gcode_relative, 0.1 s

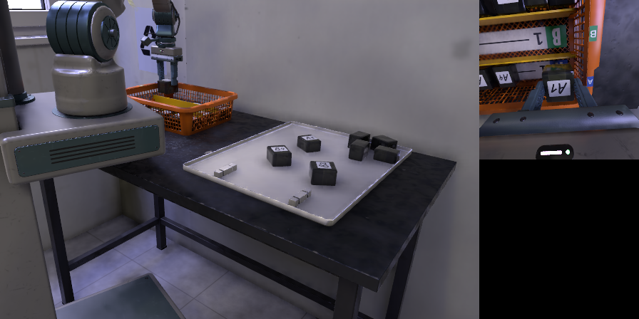R 441 432 104, 0 0 -100, -35 94 0, 51. Base. Camera -158 -853 379, 54 75 -38, 82 -58 3

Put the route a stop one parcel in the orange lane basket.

G91 G1 X0.3 Y0.6 Z-14.3 A0.0 B0.0 C0.0 S46.8
